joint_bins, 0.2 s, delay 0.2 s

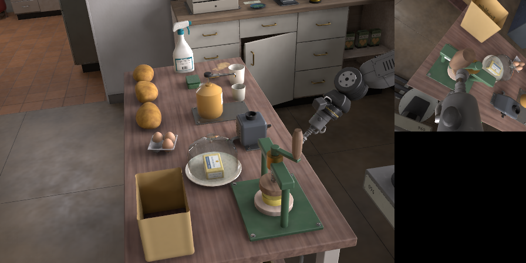R joints 50 -23 34 138 64 33 67, 445 -8 267, 70 14 -70, 60 -65 46, 40. Torso joints 512. Camera 808 886 908, -8 -84 -53, -99 14 -8

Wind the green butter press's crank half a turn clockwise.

166 130 178 113 104 110 160 255 129
